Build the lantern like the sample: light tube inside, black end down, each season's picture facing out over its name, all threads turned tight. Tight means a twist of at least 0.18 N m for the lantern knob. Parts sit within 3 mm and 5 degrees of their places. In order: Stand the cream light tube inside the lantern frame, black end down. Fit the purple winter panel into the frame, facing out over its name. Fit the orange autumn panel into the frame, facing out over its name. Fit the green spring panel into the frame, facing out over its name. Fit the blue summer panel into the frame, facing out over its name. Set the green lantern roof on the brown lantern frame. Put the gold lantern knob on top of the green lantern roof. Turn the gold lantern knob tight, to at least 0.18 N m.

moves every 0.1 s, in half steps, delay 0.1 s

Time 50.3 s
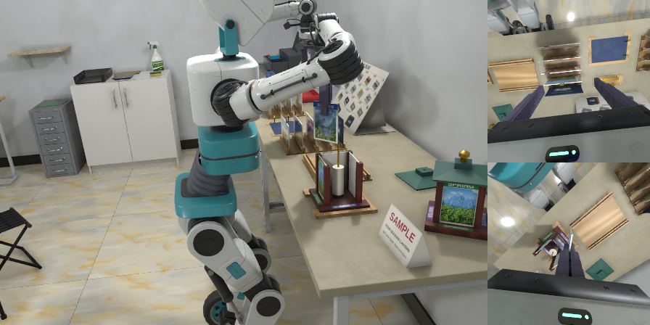C523 R557598570500600501564499577002e551548496 L560593691500600500487500599128e489537714

R520472382496434499500e433498415
R519514385496432499500e438524421
R516552399498434500500e448550429
R510562435498448502500
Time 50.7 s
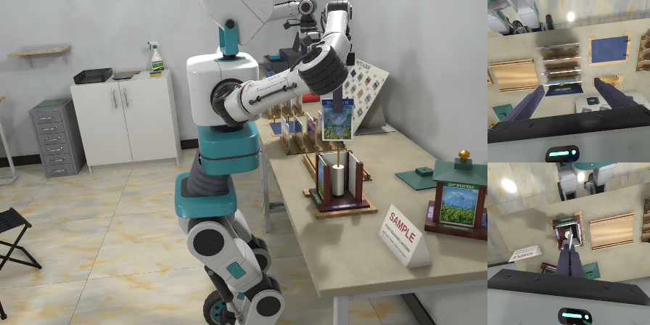C523 R561593545501600501519499598002e538549477 L560593691500600500487500599128e489537714

R505554470498468502500
R502532492498484500500
hold
hold
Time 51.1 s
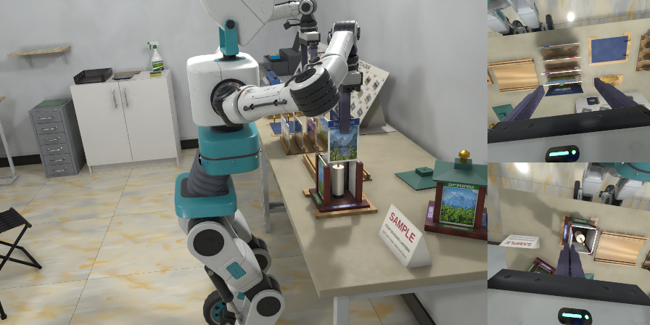C523 R563603536500600500491500600002e533557470 L560593691500600500487500599128e489537714

R500500500
hold
R500506500
R500512500
R500520500
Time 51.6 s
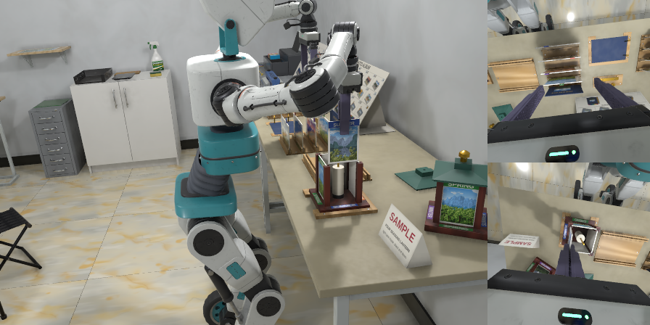C523 R563604536500600500491500600002e533558470 L560593691500600500487500599128e489537714

R500528500
R500550500
R500572500
R500584500
